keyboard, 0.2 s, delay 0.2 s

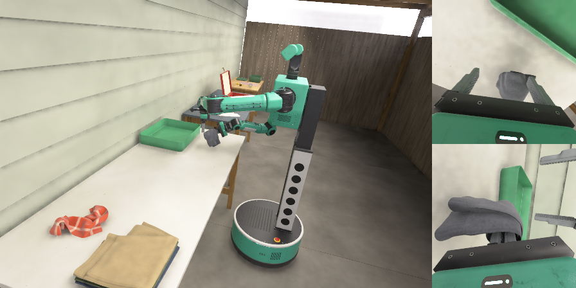R 31 728 1852, -89 45 -8, -44 -89 -13, 4. L -35 669 1802, 1 100 0, -8 0 100, 100. Base. Camera 845, 4 40 92, 100 -10 0

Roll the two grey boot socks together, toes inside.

R> f5 x4
